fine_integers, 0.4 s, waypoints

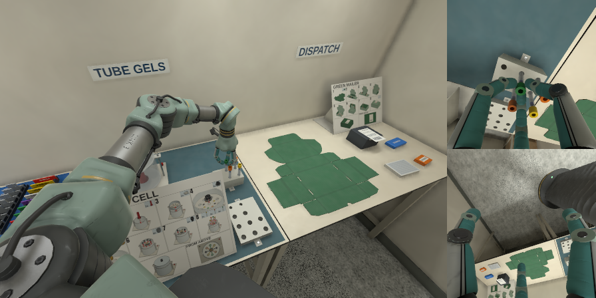R 308 -461 1345, 0 0 -100, 0 100 0, 142, tips 0 -82 147, 71 41 147, -71 41 147. L 605 358 973, 0 0 -100, 96 26 0, 16, tips 0 15 147, 15 -9 147, -14 -8 147. Base. Head 33 40. Camera 97 45 1549, 64 41 -65, 54 -84 0
30798,-46107,134502,-8,-31400,-27,14210,0,-8184,14667,7073,4082,14673,-7071,4081,14674,60508,35755,97259,-19024,-24952,-44,1623,0,1518,14694,1482,-871,14656,-1375,-816,14691,0,0,0,5718,7005

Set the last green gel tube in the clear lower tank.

30811,-46117,134493,-9,-31401,-27,14210,0,-8180,14669,7068,4079,14675,-7068,4079,14675,60525,35772,97255,-19017,-24952,-45,0,0,545,14261,231,-162,14013,-100,-2,13972,11,-5,-1,5710,7005
